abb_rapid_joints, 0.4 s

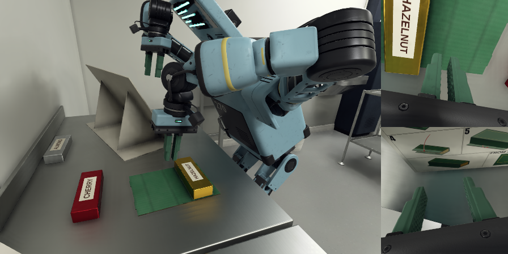R joints 154 20 -84 101 -65 94 -122, 423 -23 253, 19 9 -98, 44 -90 0, 48. L joints -8 127 43 122 107 -69 145, 452 282 80, 14 -1 -99, 99 0 14, 10. Torso joints 370. Base. Camera 596 773 371, -35 -86 -38, -93 37 1
T_ROB_R: MoveAbsJ [154.1,20.2,-84.2,100.6,-64.9,93.8,-122.1], vmax, fine, tool0;
T_ROB_R: g_MoveTo 48.2;
T_ROB_L: MoveAbsJ [-8.2,127.1,42.6,121.9,107.3,-68.9,144.9], vmax, fine, tool0;
T_ROB_L: g_MoveTo 9.7;
Set_torso [369.9];
Set_base [0.0,0.0,0.0];

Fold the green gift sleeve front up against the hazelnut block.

T_ROB_R: MoveAbsJ [150.0,10.4,-82.0,104.1,-74.5,80.5,-129.5], vmax, fine, tool0;
T_ROB_R: g_MoveTo 13.0;
T_ROB_L: MoveAbsJ [-13.5,133.9,44.1,116.8,100.6,-60.6,149.3], vmax, fine, tool0;
T_ROB_L: g_MoveTo 0.3;
Set_base [-0.1,0.0,0.0];
